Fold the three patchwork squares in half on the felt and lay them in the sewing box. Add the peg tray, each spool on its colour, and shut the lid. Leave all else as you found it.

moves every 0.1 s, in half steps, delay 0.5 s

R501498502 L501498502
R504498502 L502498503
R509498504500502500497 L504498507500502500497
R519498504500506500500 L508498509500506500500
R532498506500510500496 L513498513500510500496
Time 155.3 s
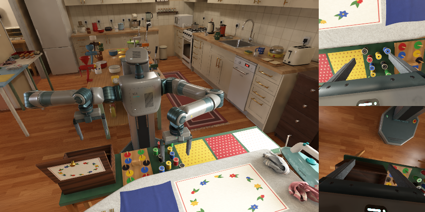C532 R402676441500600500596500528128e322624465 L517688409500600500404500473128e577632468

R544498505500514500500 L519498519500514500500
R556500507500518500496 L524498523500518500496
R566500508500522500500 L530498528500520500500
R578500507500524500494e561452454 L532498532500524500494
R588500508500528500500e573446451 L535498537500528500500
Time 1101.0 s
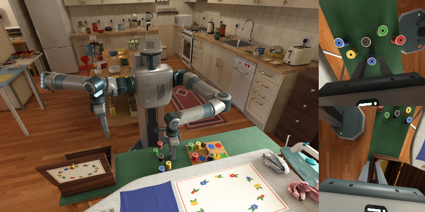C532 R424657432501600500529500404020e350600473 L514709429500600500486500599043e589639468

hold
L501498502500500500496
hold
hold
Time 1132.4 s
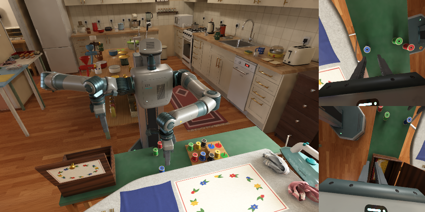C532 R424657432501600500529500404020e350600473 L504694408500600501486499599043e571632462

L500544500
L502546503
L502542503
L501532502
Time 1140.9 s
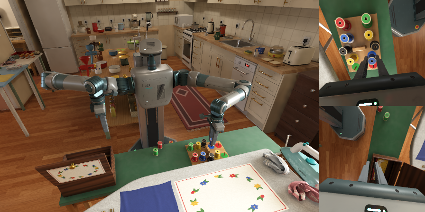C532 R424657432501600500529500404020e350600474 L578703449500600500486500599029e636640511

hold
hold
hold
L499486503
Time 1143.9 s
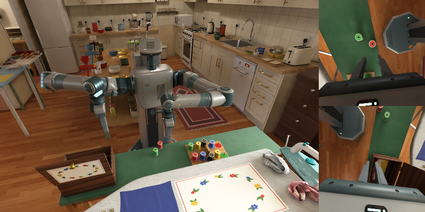C532 R424657432501600500529500404020e350600473 L508694451501600500486500599043e590631469

L492540503
L499546503
L500546504
L502542503e499524498
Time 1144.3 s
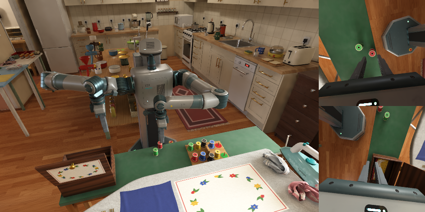C532 R424657432501600500529500404020e350600473 L498696451500600500486500599043e581632465

Re501502497 L501532502
L501518502
hold
hold
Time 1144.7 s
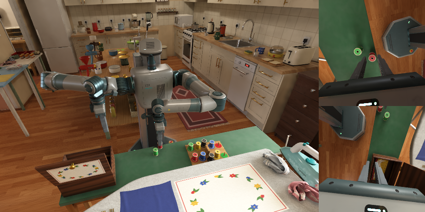C532 R424657432501600500529500404020e350600473 L496702451500600500486500599043e579636464

L501498502500500500496
hold
L501500502500500500496
hold
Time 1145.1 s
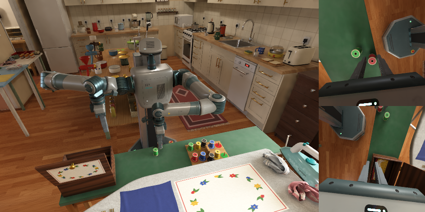C532 R424657432501600500529500404020e350600473 L496708451500600500486500599043e579640464

L501498502500500500496
hold
L501498502500500500496
hold
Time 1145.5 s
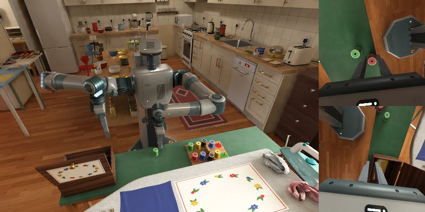C532 R424657432501600500529500404020e350600473 L496708451500600500486500599039e579640464

L502498503500500500496
hold
hold
L501498502
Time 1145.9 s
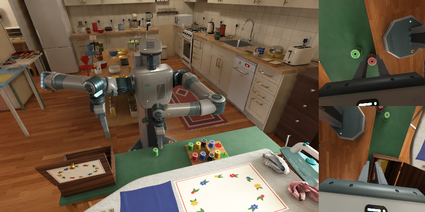C532 R424657432501600500529500404020e350600473 L496709451500600500486500599031e579640464

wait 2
L499490503
L499478503
L499460503
L501448502
L501440502
L504438502
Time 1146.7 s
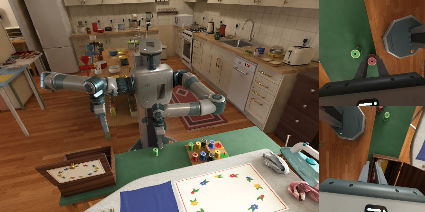C532 R424657432501600500529500404020e350600473 L496708451500600500486500599029e579640464

L508442502e505462504
L513444501e509462506
L522452498e518466510
L531462497
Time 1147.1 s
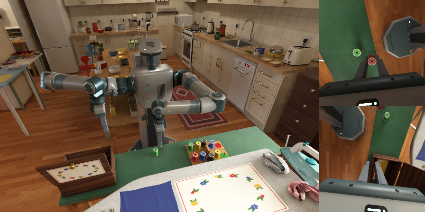C532 R424657432501600500529500404020e350600473 L495702451500600500486500599029e579637464

L543476497
L551488498
L566494499
L578496500
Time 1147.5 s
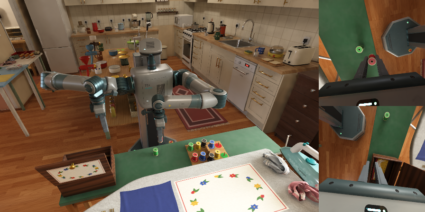C532 R424657432501600500529500404020e350600473 L497693451500600500486500599029e580631465

L593498500
L604498500
L614500501
L623500503
